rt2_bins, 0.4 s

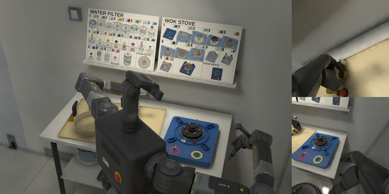R 478 -136 200, -35 36 -86, 83 55 -11, 96, tips 15 -12 123, 21 106 124, 4 106 125, -13 107 122, -28 104 102. L 416 603 31, 0 0 -100, -58 -81 0, 10, tips 15 -29 124, 16 -65 125, 7 -43 69, -10 -40 61, -21 -39 55. Base. Camera -543 -887 1309, 48 68 -56, 82 -57 0

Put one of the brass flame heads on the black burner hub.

0 128 128 128 128 128 128 0 128 128 128 128 128 128 128 128 128 128 128 128 128 128 128 128 127 135 128 128 128 255 128 128 128 128 128 128 128 128 126 128 127 125 128 128 127 128 128 128
